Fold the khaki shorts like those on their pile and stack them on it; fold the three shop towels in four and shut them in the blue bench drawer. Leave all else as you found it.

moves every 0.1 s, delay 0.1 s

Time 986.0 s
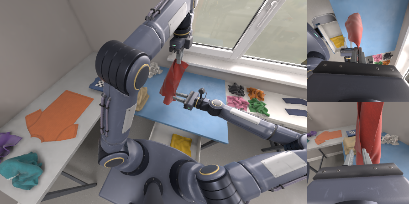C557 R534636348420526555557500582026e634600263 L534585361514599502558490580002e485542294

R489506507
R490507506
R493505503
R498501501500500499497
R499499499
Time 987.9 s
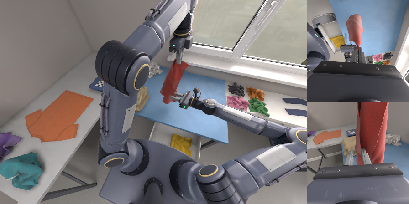C557 R530639351420526555557500582014e632603268 L534585361514599502559490580002e485542294

R499500500
hold
hold
R499500499500500500493
hold
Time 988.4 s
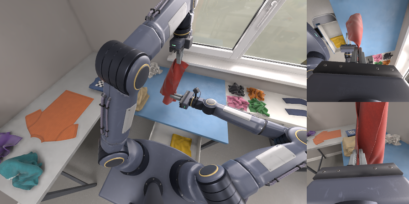C557 R530639351420526555557500582002e632603268 L534585361514599502558490580002e485542294

hold
hold
hold
hold
hold
hold
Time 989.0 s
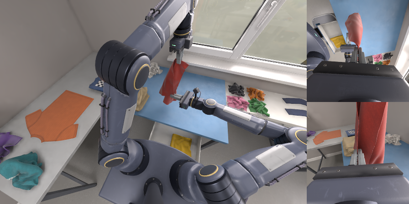C557 R530639351420526555557500582002e632603268 L534585361514599502558490580002e485542294

hold
R511497498499501495500 L497508502505496497500
R522495497497501491500 L495516505510492494500
R526493496495501489500 L493518505512491492500
R525494497495502489500 L493518506513491493500
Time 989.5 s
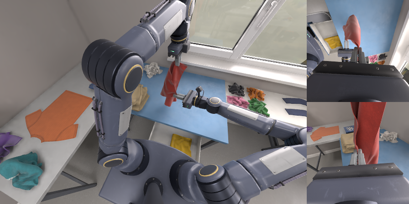C557 R538638350424536554558498582002e630589263 L533591363520597515550477583002e479538288

R524494498497502489500 L494518506512492494500
R524493499497502488500 L495517506512493494500
R522493499497503488500 L495515505511493494500
R521493499498503487500 L495515504511493495500
R519493500499503487500 L496514504510494496500e499498488
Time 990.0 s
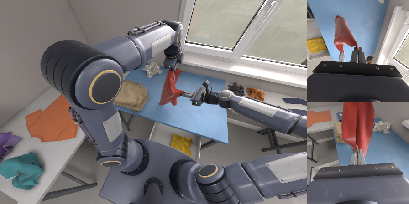C557 R551634350437554555560489579002e621568255 L531601367526589538535455582002e473535280

R518493500499503487500 L497513504509495496500e501498489
R516492501499503486500 L497512504508496496500
R515492501499503486500 L496511503508496496500
R515492501500503486500 L496511503508496496500
R515493501501503486500 L497510503508496496500
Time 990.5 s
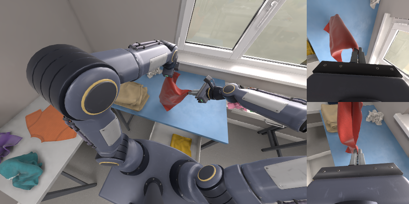C557 R560631351453568557560477577002e610555252 L530607369529581552526441577002e473535276

R515492502501504485500 L498510502507496496500
R514492502501503485500 L497510502507496496500
R513491502502503485500 L497510502506497496500
R513491502503503485500 L497509502506497496500
R512491502503502484500 L497508502506497495500
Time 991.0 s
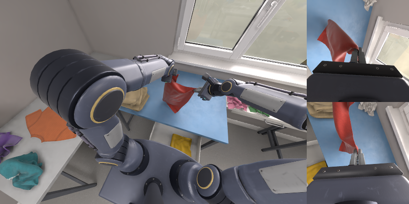C557 R568627352476576561556459572002e597545250 L529613371530571563516431570002e476535273

R512492502503502484500 L498508502506497495500
R511491503504502484500 L498508502505497495500
R510491504505502484500 L498507502504497496500
R509491504505501484500 L498506501504498496500
R508490504505501483500 L498505500504498495500
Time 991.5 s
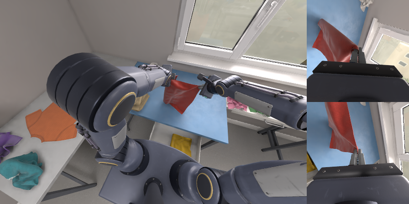C557 R574623354503574567541438567002e585540248 L528618372533562572505423564002e481536272

R508490504506501483500 L499504500503499495500
R506491505506500484500 L499503500502499496500
R503494503504500490500 L499502500501499497500
hold
R500498499
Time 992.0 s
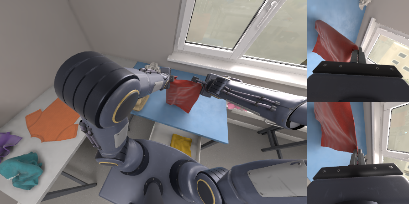C557 R577619356518567572527426561002e580538249 L528619373535557574499421561002e482536274

hold
hold
hold
hold
L500499500
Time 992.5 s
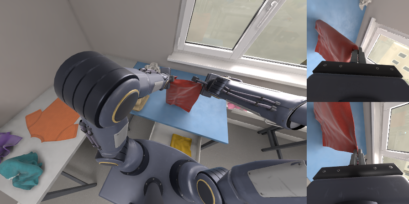C557 R577619356518567572528426561002e580538249 L528619373535557574499421561002e482536274

hold
L500499499
hold
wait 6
R500499499500500499500 L499499499498496494500
L499499499495493489500
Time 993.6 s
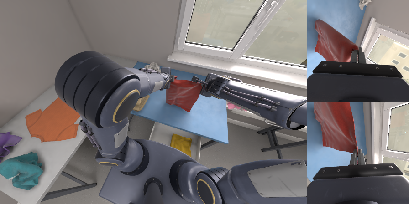C557 R577619356518567572528426561002e580538249 L528619373535557574499421561002e482537274

R500498499500500498500 L499498499493491487500
L498498500493491487500
R500498499500500499500 L498498499493491487500
R500498499499500499500 L499499499494491487500
L499499499494491487500
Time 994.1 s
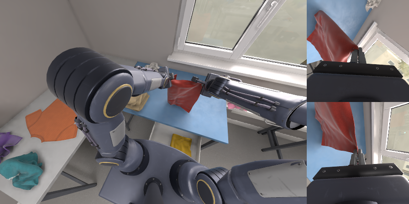C557 R578619356520567572526426562002e580538249 L528619373537558573470433568002e478536276

R500499499500500499500 L499498499495491488500
R500499499500500498500 L499498499495492489500
L499499499495492490500
L498499500495492490500
R500498499500500499500 L499498500496492490500
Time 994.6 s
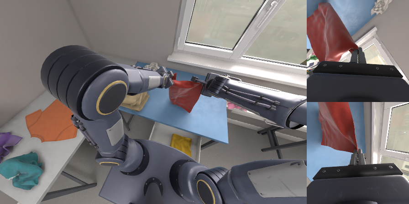C557 R578618356521567571524426562002e580538249 L528619373537558573447449567002e477536276

L499498499496492490500
R500498498 L499499499496492491500
L498498499496492492500
R500499499 L499498499496493493500
R500499499 L499498499496493493500
